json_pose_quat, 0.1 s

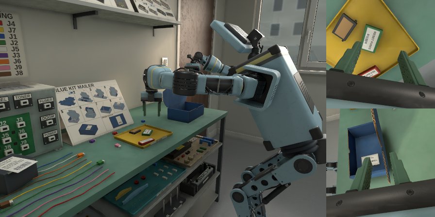R 619 -144 260, -2 77 -64, 100 2 -1, 33. L 539 389 112, 1 0 -100, -85 -52 -1, 66. Base. Camera -158 1274 441, 56 -79 -26, -82 -58 0
{"right": {"position": [0.619, -0.144, 0.260], "rotation": [0.303, -0.635, -0.647, -0.294], "gripper": 0.033}, "left": {"position": [0.539, 0.389, 0.112], "rotation": [0.002, -0.872, 0.489, -0.002], "gripper": 0.066}, "base": [0.000, 0.000, 0.000]}

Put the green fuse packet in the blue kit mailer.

{"left": {"position": [0.542, 0.426, 0.108], "rotation": [0.006, -0.841, 0.542, 0.000]}}
